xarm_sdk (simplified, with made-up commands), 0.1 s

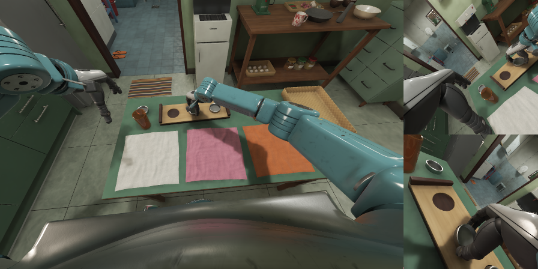R 605 -12 814, 0 0 -100, 92 40 0, 53, tips 16 11 124, 21 79 125, 4 79 126. L 451 235 1040, 0 0 -100, -100 0 0, 96, tips 15 12 123, 21 -106 124, 4 -106 125. Base. Camera 135 -7 1346, 51 -5 -86, -10 -100 0
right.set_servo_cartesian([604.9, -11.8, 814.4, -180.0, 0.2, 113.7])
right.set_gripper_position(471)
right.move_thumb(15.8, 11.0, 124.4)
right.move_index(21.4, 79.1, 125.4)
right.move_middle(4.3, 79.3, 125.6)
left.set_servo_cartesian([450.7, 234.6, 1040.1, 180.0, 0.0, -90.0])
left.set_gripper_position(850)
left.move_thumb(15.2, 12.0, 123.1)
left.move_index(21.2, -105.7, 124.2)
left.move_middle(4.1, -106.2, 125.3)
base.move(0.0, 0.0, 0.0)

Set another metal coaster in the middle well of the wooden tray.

right.set_servo_cartesian([604.9, -11.8, 813.4, -180.0, 0.2, 113.7])
right.set_gripper_position(510)
right.move_thumb(15.6, 8.0, 124.4)
right.move_index(21.4, 81.9, 125.4)
right.move_middle(4.1, 82.1, 125.7)
base.move(0.0, -0.2, 0.0)
